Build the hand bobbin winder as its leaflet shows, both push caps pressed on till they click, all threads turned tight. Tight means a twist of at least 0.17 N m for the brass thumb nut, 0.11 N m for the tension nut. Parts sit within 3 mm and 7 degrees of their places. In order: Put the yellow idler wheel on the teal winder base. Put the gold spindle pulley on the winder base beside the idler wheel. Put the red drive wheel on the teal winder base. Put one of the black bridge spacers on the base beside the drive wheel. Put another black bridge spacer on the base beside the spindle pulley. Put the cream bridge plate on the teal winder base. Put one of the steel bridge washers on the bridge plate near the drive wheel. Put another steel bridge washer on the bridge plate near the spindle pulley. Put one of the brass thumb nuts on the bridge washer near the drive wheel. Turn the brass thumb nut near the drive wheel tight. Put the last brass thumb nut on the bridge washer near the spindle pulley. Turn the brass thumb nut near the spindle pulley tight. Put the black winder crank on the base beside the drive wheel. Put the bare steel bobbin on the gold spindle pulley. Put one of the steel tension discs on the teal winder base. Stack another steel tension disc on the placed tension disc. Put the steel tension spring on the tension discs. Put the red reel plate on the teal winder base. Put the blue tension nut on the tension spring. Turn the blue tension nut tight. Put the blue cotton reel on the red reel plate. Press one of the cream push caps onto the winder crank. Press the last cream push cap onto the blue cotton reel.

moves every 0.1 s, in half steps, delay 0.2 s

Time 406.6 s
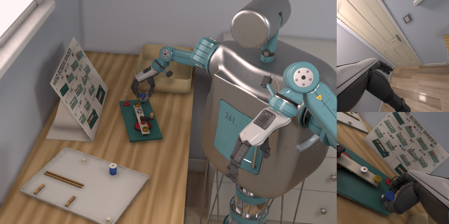C533 R483780711500600500401500487034t515522624i524571626m507572626e566720676 L553670461500600500576500565096t515512623i521394624m504394625e623667452

R498500501500384500500t500506500i500493500m500494500
R497500499500384500500t500505500i500494500m500498500
R500500500500418500500t500500499i500498499m500498499
R500500500501504497500t500505499i499497499m500497499
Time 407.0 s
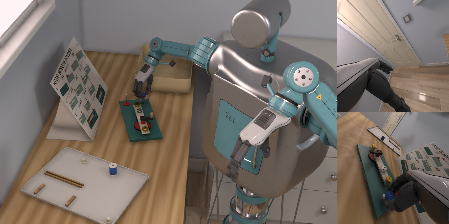C533 R483780711499600500440499420024t516527625i524565626m507566626e547715684 L553670461500600500576500565096t515512623i521394624m504394625e623667452

R500502500501580497500t500511497i499496498m500495498
R503500501499612498500t500515496i499495498m500494497
R503500501500614500500i499494498
R502498499500610500500t502513497m499493498
